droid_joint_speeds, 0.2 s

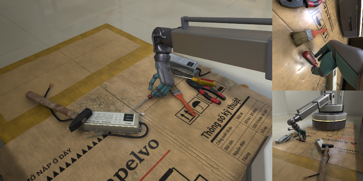R joints 14 70 310 -162 98 -21, 716 -96 33, 27 42 -87, -96 11 -24, 29, tips 12 15 122, 21 62 123, 1 58 123, -13 52 120, -28 54 107. Torso joints 10. Camera 325 434 655, 51 -53 -68, -72 -69 0

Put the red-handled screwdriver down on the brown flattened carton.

[0.00, 0.06, -0.026, 0.00, 0.06, 0.02, 0.68, 0.000, 0.000, 0.000, 0.000, 0.000, 0.000, 0.000, 0.000, 0.000, 0.000, 0.000, 0.000, 0.000, 0.000, 0.000, 0.000]
